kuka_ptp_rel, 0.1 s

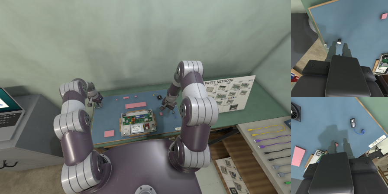R joints 10 37 35 94 4 13 30, 411 -249 71, 0 2 -100, -69 -72 -1, 26. L joints 12 66 15 60 0 40 -35, 559 290 56, 0 0 -100, -39 -92 0, 24. Torso joints 825. Base. Camera 16 -12 851, 57 -9 -81, -16 -99 0

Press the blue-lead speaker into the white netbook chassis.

R: PTP_REL {A1 2.86, A2 1.08, A3 -0.19, A4 -1.07, A5 0.78, A6 0.23, A7 -6.07}
